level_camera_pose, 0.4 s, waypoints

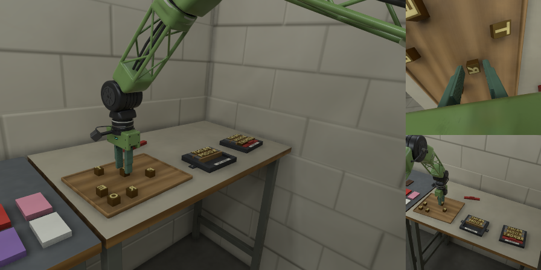R -225 371 732, 0 100 0, -77 0 63, 40. Base. Camera 395, 2 30 95, 100 -8 0
R444593433500600500423500563040 B500500500

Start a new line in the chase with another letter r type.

R444595433500600500423500563040
